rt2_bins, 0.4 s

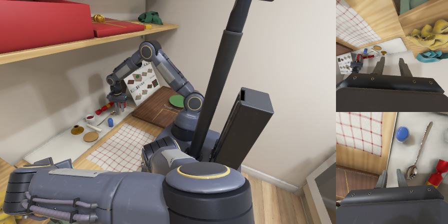R 536 -180 836, -11 -1 -99, 96 27 -11, 26. L 345 374 1010, 58 -38 -72, 54 84 0, 40. Base. Camera -40 505 1472, 26 -77 -58, -91 -39 11

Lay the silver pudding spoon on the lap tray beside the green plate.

0 177 174 132 124 130 79 193 128 128 128 128 128 128 162 128 128 128
